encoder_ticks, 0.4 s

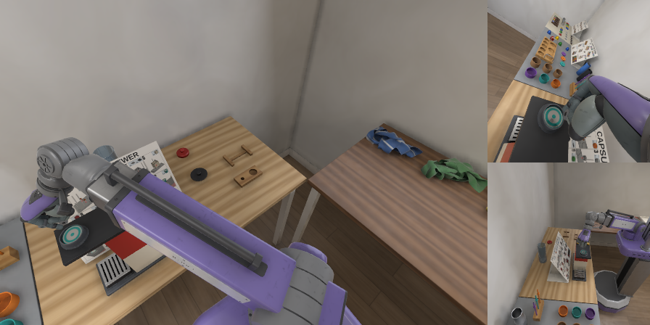R joints -31 106 33 25 -78 -44, 493 365 354, 2 0 -100, 25 97 0, 0, tips 22 45 80, 18 50 119, 6 36 87, -9 31 78, -20 32 71. Torso joints 717. Base. Camera 21 130 894, 55 -36 -75, -55 -84 0
1699,3250,33,2332,1163,1545,0,22,45,80,18,50,119,6,36,87,-9,31,78,-20,32,71,717,0,0,2048

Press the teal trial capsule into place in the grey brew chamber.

1734,3223,18,2383,1190,1500,0,21,45,79,18,49,119,6,36,86,-9,31,78,-20,32,71,717,0,0,2048
